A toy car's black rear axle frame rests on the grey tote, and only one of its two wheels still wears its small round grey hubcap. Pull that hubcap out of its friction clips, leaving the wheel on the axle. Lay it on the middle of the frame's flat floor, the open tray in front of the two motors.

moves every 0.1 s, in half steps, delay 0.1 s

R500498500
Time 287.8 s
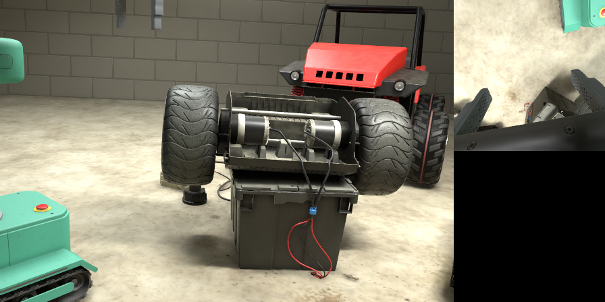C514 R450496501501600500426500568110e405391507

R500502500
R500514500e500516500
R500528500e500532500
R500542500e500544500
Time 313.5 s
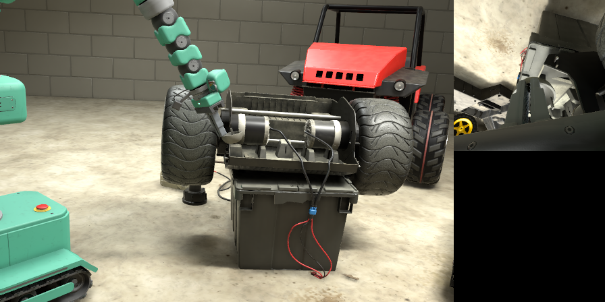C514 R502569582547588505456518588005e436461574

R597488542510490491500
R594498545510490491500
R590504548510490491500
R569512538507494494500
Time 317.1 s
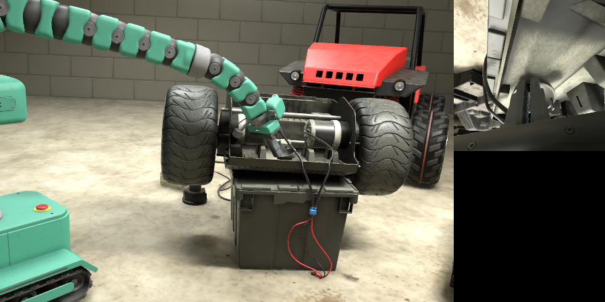C514 R545589600550585518448513584005e457511576

hold
R502496500
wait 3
R500496500500500500519
hold
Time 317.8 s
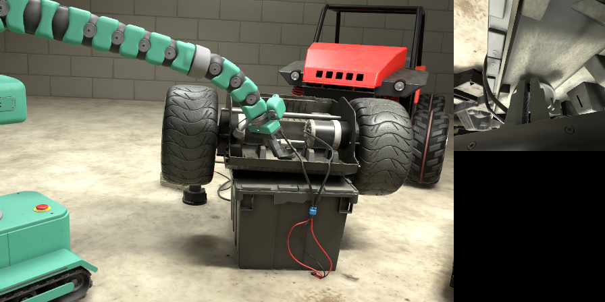C514 R545589600550585518448513584005e457511576

hold
hold
hold
hold
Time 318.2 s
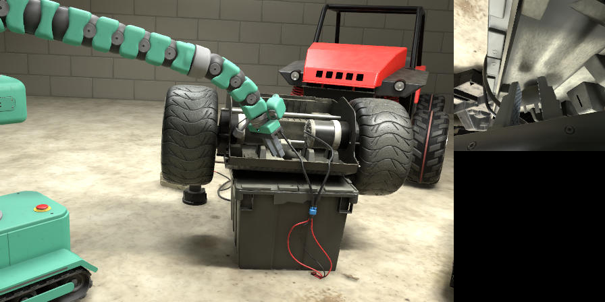C514 R545589601550585518448513584024e457512576

hold
hold
R496494499
R489486497
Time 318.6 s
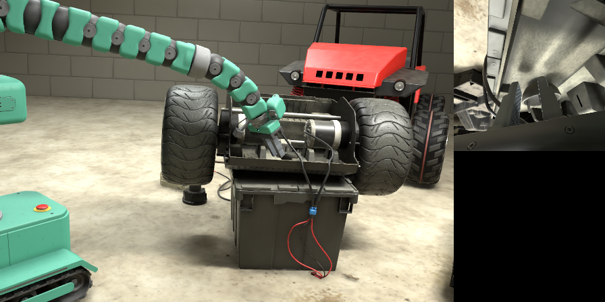C514 R545589601550585518448513584024e457512576

R478476493
R468470487
R464456486
R461448485
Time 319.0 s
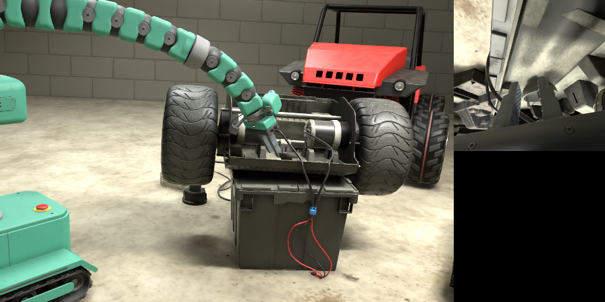C514 R541584599551584518448513585024e456499575

R460438481499500502540
R462428479499500502540
R459424477500500502540
R456422474500500502540
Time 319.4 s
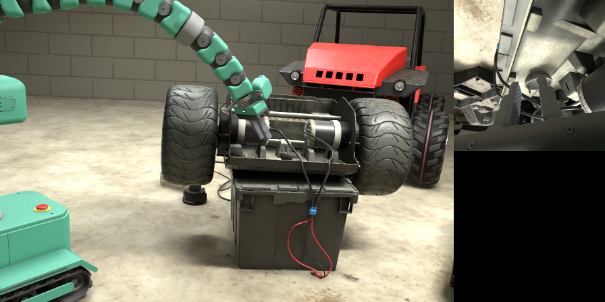C514 R532572595551584518448513584024e452480572

R458428473499500502540
R466440478499500502540
R476462485499500502517
R490480492
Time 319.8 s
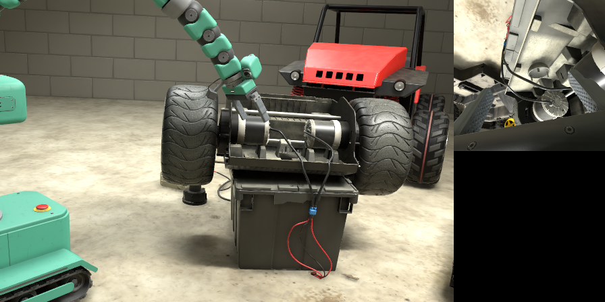C514 R523557590551584518448513585104e446462567

hold
hold
hold
hold
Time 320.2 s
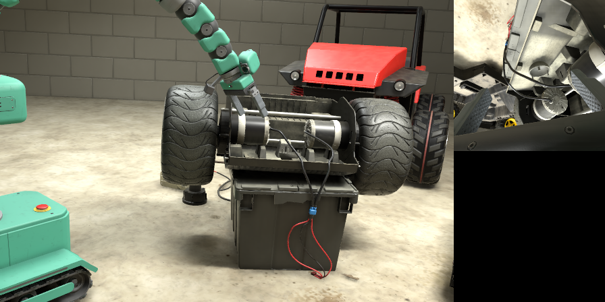C514 R522555589550585518448513585110e445459567

hold
R498500499
hold
hold
hold
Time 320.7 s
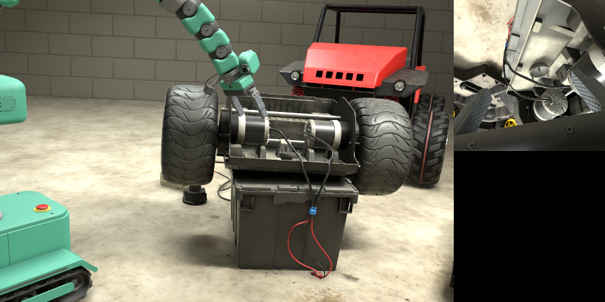C514 R521555589550585518448513585110e445460567

hold
hold
hold
hold
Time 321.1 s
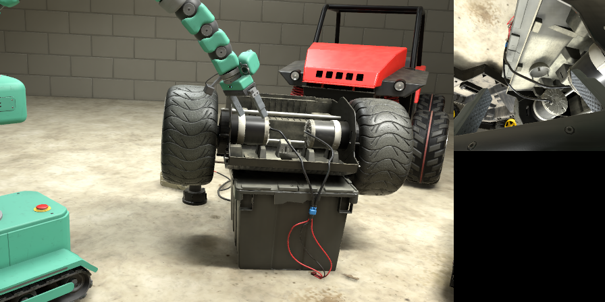C514 R521555589550585518448513585110e445460567

hold
hold
hold
hold
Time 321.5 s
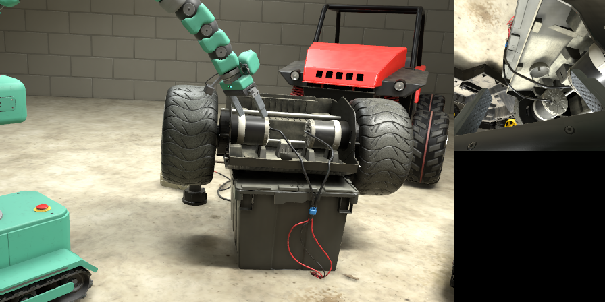C514 R521555589550585518448513585110e445460567

done
